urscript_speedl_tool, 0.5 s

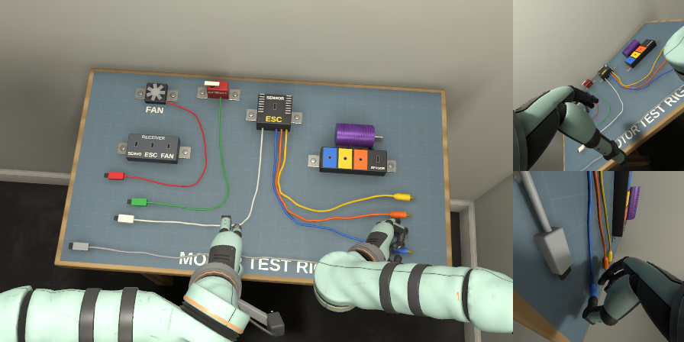R 252 971 172, 69 70 -14, 20 0 98, 14, tips 14 21 90, 14 58 91, 5 37 63. L -41 822 130, 0 100 0, -3 0 -100, 81, tips 13 10 103, 18 -89 104, 3 -90 105. Base. Camera 979, -1 95 31, 100 1 0

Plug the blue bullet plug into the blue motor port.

speedl(in_tool([0.005, 0.000, 0.006, 0.00, 0.00, 0.00]), a=5) # right
rq_move(222) # right
set_thumb([0.000, 0.008, -0.001]) # right
set_index([0.000, -0.008, 0.001]) # right
set_middle([0.000, 0.000, 0.000]) # right
speedl(in_tool([0.000, 0.000, 0.000, 0.00, 0.00, 0.00]), a=5) # left
rq_move(0) # left
set_thumb([0.000, 0.000, 0.000]) # left
set_index([0.000, 0.000, 0.000]) # left
set_middle([0.000, 0.000, 0.000]) # left
set_base([0.000, 0.000, 0.000])
